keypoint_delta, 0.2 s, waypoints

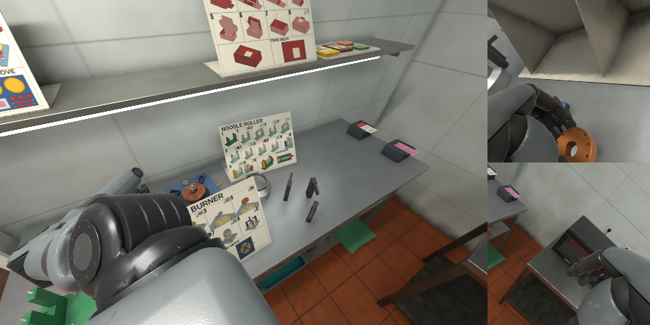R 567 182 -84, 0 100 0, 81 0 58, 96, tips 17 -13 122, 29 106 123, 6 107 125, -18 107 121. L -353 730 415, 0 100 -1, -100 0 8, 45, tips 17 -15 124, 26 -78 125, 6 -77 124, -13 -42 57. Base. Head 54 43. Camera 768, 0 68 73, 100 0 0

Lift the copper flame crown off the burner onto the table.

R500500500t500500500 L500516500514499500485500503t502473494i499514498m500514496r500501500 B500500500
